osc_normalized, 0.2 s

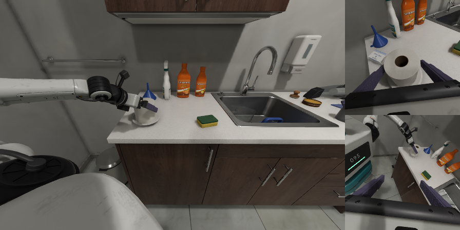R 374 -38 268, -5 76 -65, 95 24 21, 128. L 404 550 84, 72 31 -62, 39 -92 0, 128. Camera 133 64 360, 60 61 -52, 71 -70 0

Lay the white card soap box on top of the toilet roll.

[0.000, 0.000, 0.000, 0.000, 0.000, 0.000, -1.00, -0.141, -0.046, 0.181, 0.001, -0.001, -0.012, -1.00]
